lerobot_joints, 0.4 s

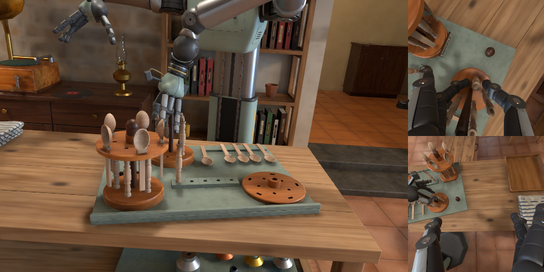R joints 102 79 -80 128 -74 0 -152, 522 -302 355, 52 25 -81, 42 -91 -1, 126, tips 0 -76 145, 23 103 129, 0 74 147, -23 103 129. L joints 103 15 -120 101 -47 -10 -134, 567 -14 141, 31 -22 -92, -61 -79 -2, 22, tips 0 21 145, 23 -86 142, 0 -19 147, -23 -91 139. Torso joints 824. Base. Camera 1376 484 451, -86 -36 -35, -41 91 6
{"right_j1.pos": 102.0, "right_j2.pos": 78.5, "right_j3.pos": -79.7, "right_j4.pos": 128.1, "right_j5.pos": -73.7, "right_j6.pos": 0.2, "right_j7.pos": -152.3, "right_grip.pos": 100, "right_thumb_x.pos": 0.0, "right_thumb_y.pos": -75.5, "right_thumb_z.pos": 145.0, "right_index_x.pos": 23.0, "right_index_y.pos": 102.5, "right_index_z.pos": 129.2, "right_middle_x.pos": 0.0, "right_middle_y.pos": 73.6, "right_middle_z.pos": 146.7, "right_ring_x.pos": -23.0, "right_ring_y.pos": 102.5, "right_ring_z.pos": 129.2, "left_j1.pos": 102.6, "left_j2.pos": 15.1, "left_j3.pos": -119.6, "left_j4.pos": 101.0, "left_j5.pos": -47.5, "left_j6.pos": -10.3, "left_j7.pos": -133.8, "left_grip.pos": 17, "left_thumb_x.pos": 0.0, "left_thumb_y.pos": 20.7, "left_thumb_z.pos": 145.1, "left_index_x.pos": 23.0, "left_index_y.pos": -86.2, "left_index_z.pos": 141.8, "left_middle_x.pos": 0.0, "left_middle_y.pos": -18.8, "left_middle_z.pos": 146.8, "left_ring_x.pos": -23.0, "left_ring_y.pos": -90.6, "left_ring_z.pos": 138.9, "t1.pos": 824.4, "forward.pos": 0.0, "left.pos": 0.0, "turn_left.pos": 0.0}

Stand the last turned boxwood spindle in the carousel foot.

{"right_j1.pos": 102.0, "right_j2.pos": 78.5, "right_j3.pos": -79.7, "right_j4.pos": 128.1, "right_j5.pos": -73.7, "right_j6.pos": 0.2, "right_j7.pos": -152.3, "right_grip.pos": 100, "right_thumb_x.pos": 0.0, "right_thumb_y.pos": -75.3, "right_thumb_z.pos": 145.1, "right_index_x.pos": 23.0, "right_index_y.pos": 102.2, "right_index_z.pos": 129.4, "right_middle_x.pos": 0.0, "right_middle_y.pos": 73.6, "right_middle_z.pos": 146.8, "right_ring_x.pos": -23.0, "right_ring_y.pos": 102.2, "right_ring_z.pos": 129.4, "left_j1.pos": 102.8, "left_j2.pos": 15.1, "left_j3.pos": -119.5, "left_j4.pos": 101.1, "left_j5.pos": -47.6, "left_j6.pos": -10.2, "left_j7.pos": -133.7, "left_grip.pos": 22, "left_thumb_x.pos": 0.0, "left_thumb_y.pos": 24.1, "left_thumb_z.pos": 145.1, "left_index_x.pos": 23.0, "left_index_y.pos": -101.8, "left_index_z.pos": 129.8, "left_middle_x.pos": 0.0, "left_middle_y.pos": -22.1, "left_middle_z.pos": 146.8, "left_ring_x.pos": -23.0, "left_ring_y.pos": -102.6, "left_ring_z.pos": 129.1, "t1.pos": 824.5, "forward.pos": 0.0, "left.pos": 0.0, "turn_left.pos": 0.0}
